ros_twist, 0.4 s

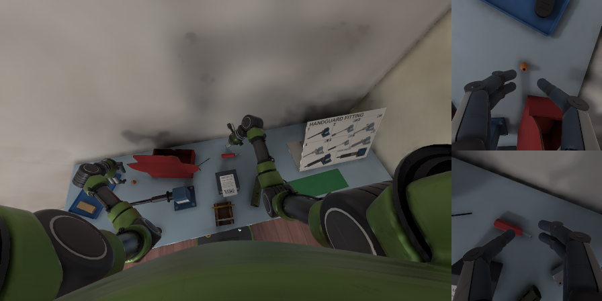R 582 -115 132, 34 2 -94, 46 -87 15, 37, tips 0 -27 145, 12 27 147, -12 27 147. L 460 501 113, 3 -1 -100, 100 -4 3, 34, tips 0 26 146, 12 -25 147, -12 -25 147. Base. Camera 98 -6 961, 47 -6 -88, -12 -99 0

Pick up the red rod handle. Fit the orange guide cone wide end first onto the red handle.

right_twist: {linear: {x: -0.017, y: 0.024, z: -0.044}, angular: {x: -0.24, y: -0.01, z: 0.65}}
right_gripper: {position: 0.037}
right_thumb: {thumb_x: 0.000, thumb_y: 0.000, thumb_z: 0.000}
right_index: {index_x: 0.000, index_y: 0.000, index_z: 0.000}
right_middle: {middle_x: 0.000, middle_y: 0.000, middle_z: 0.000}
left_twist: {linear: {x: 0.003, y: -0.001, z: -0.034}, angular: {x: 0.00, y: 0.03, z: 0.03}}
left_gripper: {position: 0.034}
left_thumb: {thumb_x: 0.000, thumb_y: 0.000, thumb_z: 0.000}
left_index: {index_x: 0.000, index_y: 0.000, index_z: 0.000}
left_middle: {middle_x: 0.000, middle_y: 0.000, middle_z: 0.000}
cmd_vel: {linear: {x: 0.000, y: 0.000}, angular: {z: 0.000}}
